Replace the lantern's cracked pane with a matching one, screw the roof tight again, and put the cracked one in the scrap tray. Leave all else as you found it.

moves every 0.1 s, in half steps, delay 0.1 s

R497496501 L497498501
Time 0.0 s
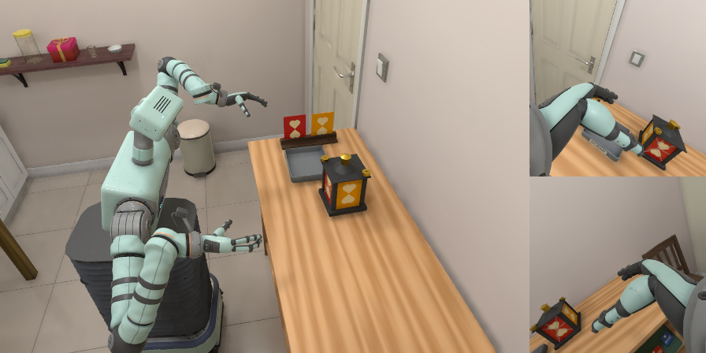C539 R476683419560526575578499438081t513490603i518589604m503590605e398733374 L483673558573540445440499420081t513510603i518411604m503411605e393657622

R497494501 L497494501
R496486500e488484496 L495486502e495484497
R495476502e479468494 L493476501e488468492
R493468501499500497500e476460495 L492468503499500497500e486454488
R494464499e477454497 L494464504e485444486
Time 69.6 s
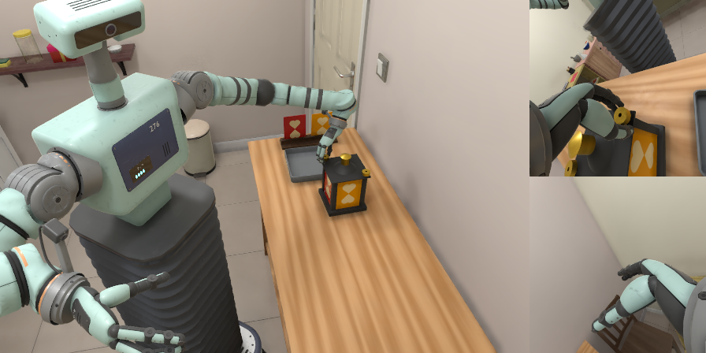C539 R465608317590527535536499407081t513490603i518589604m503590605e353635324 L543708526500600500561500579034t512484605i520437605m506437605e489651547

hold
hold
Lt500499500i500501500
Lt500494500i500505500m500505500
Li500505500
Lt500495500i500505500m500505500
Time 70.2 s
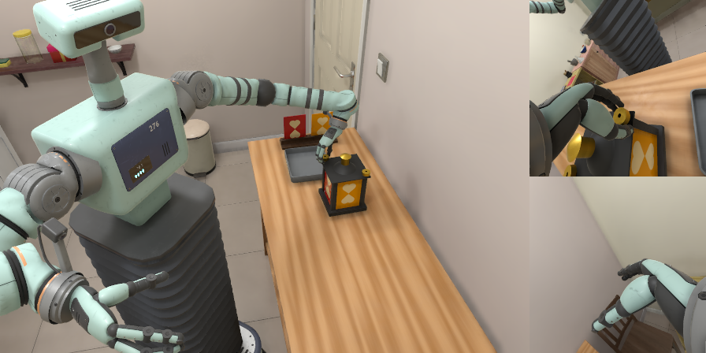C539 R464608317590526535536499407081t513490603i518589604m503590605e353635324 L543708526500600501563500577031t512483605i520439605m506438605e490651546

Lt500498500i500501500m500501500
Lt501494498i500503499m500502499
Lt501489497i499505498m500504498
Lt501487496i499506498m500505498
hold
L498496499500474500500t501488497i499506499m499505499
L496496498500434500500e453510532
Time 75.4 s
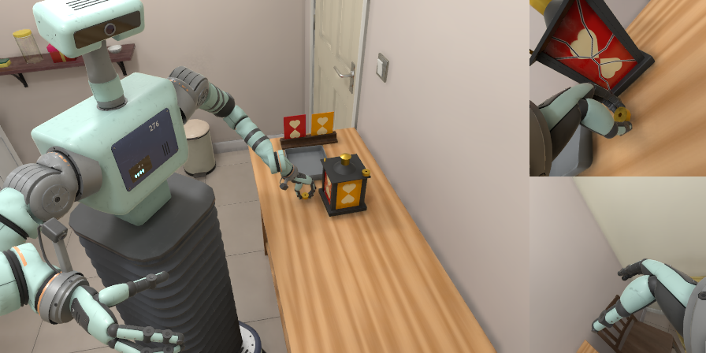C539 R464608317590526535537499407081t513490603i518589604m503590605e353635324 L525748519500600500403500476022t513478604i520443605m506444605e453666556

L498508499
L500502500
L499500502
hold
Lt500488497
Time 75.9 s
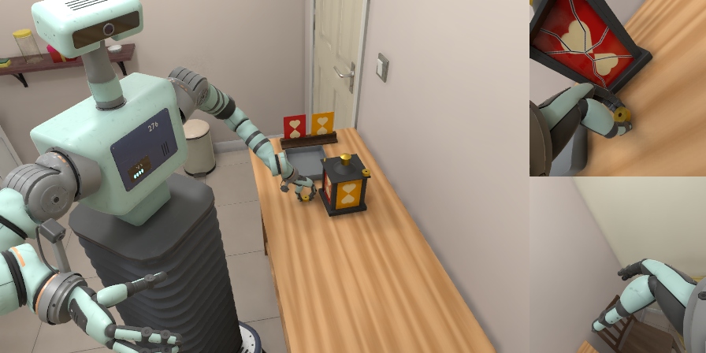C539 R464608317590526535537499407081t513490603i518589604m503590605e353635324 L525750519500600500403500476022t513477604i520443605m506443605e453668555

hold
Lm500504499
Lt500494499i499503500m500502500
Lt500501500i500499500m500500499
Lm500499500
Lt500502500i500498500m500498500
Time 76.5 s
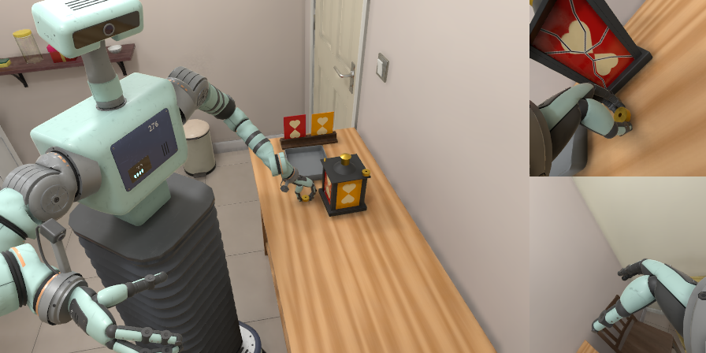C539 R464608317590526535537499407081t513490603i518589604m503590605e353635324 L525750519500600500403500476024t513479604i520442605m506443605e453667555

L502500501t500502500i500498500m500498500
Lt500504500i500496500m500497500
Lt500511500i500489500m500491500
Lt500513500i500488500
Lt500512500i500489500
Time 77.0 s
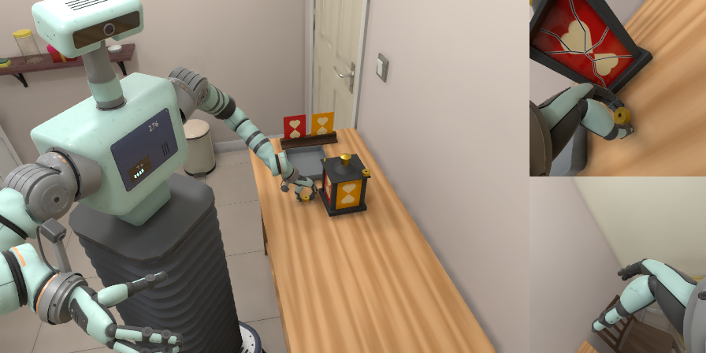C539 R464608317590526535537499407081t513490603i518589604m503590605e353635324 L525750519500600500403500476036t513485604i520436605m506436605e454668555

Lt500508500i500493500
Lt500501500
Lt500497500m499498501
Lt500496500i500501500m499499501
Lt500496500m500501500
L499488502t500491500i500505500m500503500
